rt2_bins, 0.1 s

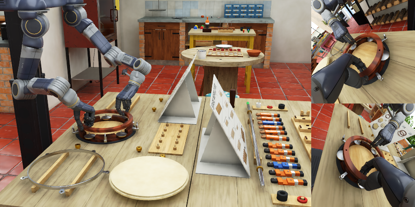R 293 -276 61, 0 0 -100, 54 84 0, 14, tips 15 34 124, 23 62 125, 6 63 126, -10 42 56, -22 42 51. L 418 -78 63, -1 0 -100, 54 84 0, 14, tips 15 -32 124, 23 -62 125, 7 -61 125, -10 -43 56, -22 -42 51. Base. Camera 866 -1592 654, -18 93 -33, 98 19 -1

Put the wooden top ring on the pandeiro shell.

0 128 128 127 128 128 128 255 128 128 128 128 128 128 128 128 128 128 128 128 128 128 128 128 128 126 128 128 128 255 128 128 128 128 128 128 128 128 128 128 128 128 128 128 128 128 128 128
